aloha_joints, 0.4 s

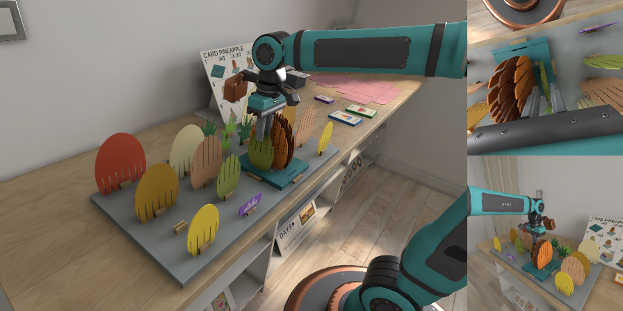R joints -24 -15 116 0 79 5, 462 178 146, 0 0 -100, -31 95 0, 20. Camera -91 628 520, 71 -46 -53, -51 -86 6
[-0.416, -0.262, 2.016, 0.003, 1.386, 0.095, 0.18]

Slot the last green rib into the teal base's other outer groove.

[-0.416, -0.267, 1.940, 0.003, 1.467, 0.091, 0.18]
